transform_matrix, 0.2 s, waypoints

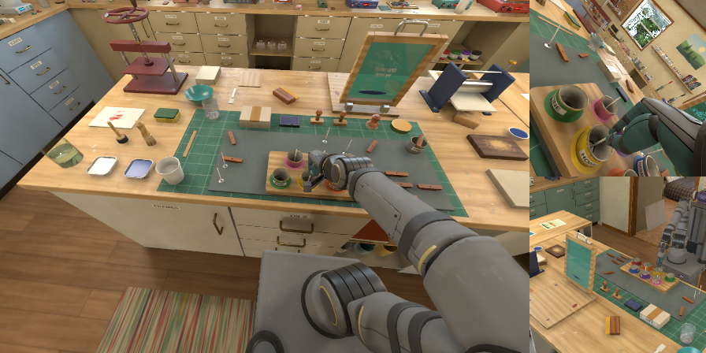R 385 60 95, 16 1 -99, 95 26 16, 0, tips 13 31 104, 14 44 106, 5 36 61. Base. Head 6 54. Camera 11 166 573, 58 6 -81, 10 -99 0
matrix: -0.261 0.952 0.162 0.385 0.965 0.263 0.010 0.060 -0.033 0.159 -0.987 0.095; gripper: 0.000; thumb: 0.013 0.031 0.104; index: 0.014 0.044 0.106; middle: 0.005 0.036 0.061
base: 0.000 0.000 0.000
head: 0.102 0.950

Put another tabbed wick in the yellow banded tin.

matrix: -0.261 0.952 0.162 0.385 0.965 0.263 0.010 0.061 -0.033 0.159 -0.987 0.096; thumb: 0.013 0.030 0.104; index: 0.014 0.045 0.106
